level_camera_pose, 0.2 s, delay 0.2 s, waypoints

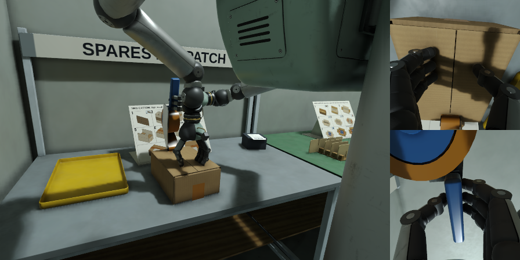R -80 107 862, -89 4 -46, 46 20 -87, 16, tips 0 -17 144, 23 16 146, 0 16 146, -23 16 147. L -5 304 719, 0 100 1, -89 1 -46, 57, tips 0 37 145, 23 -37 147, 0 -38 147, -23 -36 147. Base. Camera 1247, 1 25 97, 100 -3 0
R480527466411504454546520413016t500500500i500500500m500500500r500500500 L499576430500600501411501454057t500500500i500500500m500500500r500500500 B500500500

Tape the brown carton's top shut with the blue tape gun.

R484528458411505454546519413001t500527486i500482492m500484494r500485494 L494569428500600501412501453069t500509500i500492500m500494500r500492500
